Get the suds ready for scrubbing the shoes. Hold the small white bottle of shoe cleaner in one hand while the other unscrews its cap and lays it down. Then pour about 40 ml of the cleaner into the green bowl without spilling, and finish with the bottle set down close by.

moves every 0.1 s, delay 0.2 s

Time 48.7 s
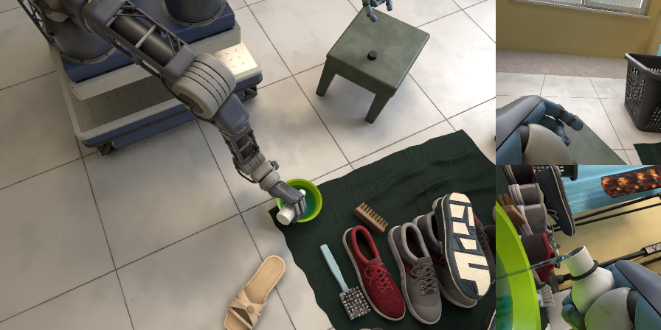C567 R533734312529568433573439470000t514536600i518543603m504533599r490539600e475639355 L588667436552558437423500436032t513491604i513430605m506463562r492466555e522570481

hold
hold
hold
hold
hold
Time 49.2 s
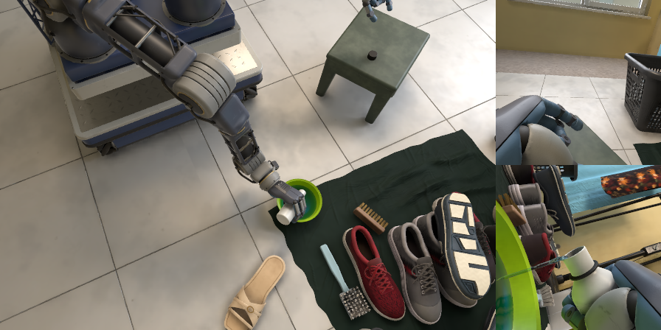C567 R533734312529568433573439470000t514536600i518543603m504533599r490539600e475639355 L588667436552558437423500436032t513491604i513430605m506463562r492466555e522570481

hold
hold
hold
hold
hold
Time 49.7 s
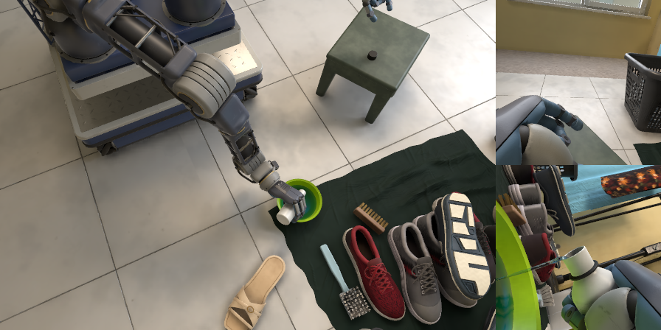C567 R533734312529568433573439470000t514536600i518543603m504533599r490539600e475639355 L588667436552558437423500436032t513491604i513430605m506463562r492466555e522570481

hold
hold
hold
hold
hold
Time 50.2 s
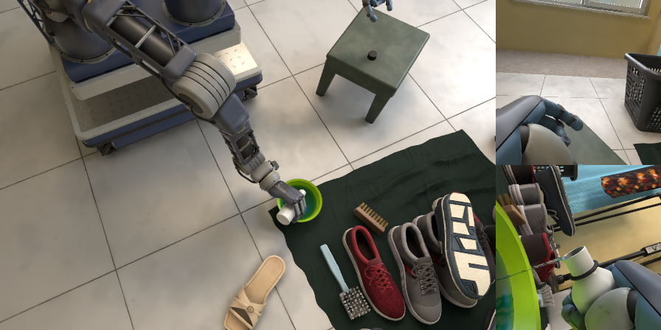C567 R533734312529568433573439470000t514536600i518543603m504533599r490539600e475639355 L588667436552558437423500436032t513491604i513430605m506463562r492466555e522570481

hold
hold
hold
hold
hold
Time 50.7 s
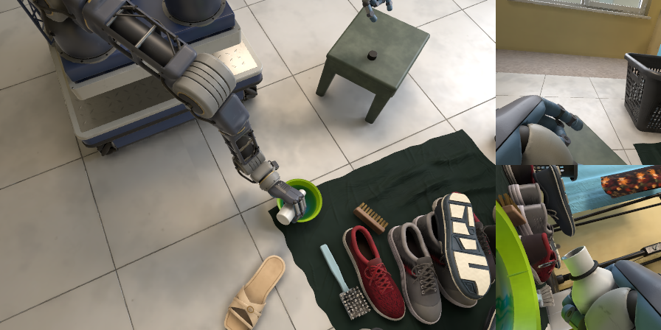C567 R533734312529568433573439470000t514536600i518543603m504533599r490539600e475639355 L588667436552558437423500436032t513491604i513430605m506463562r492466555e522570481

hold
hold
hold
hold
hold
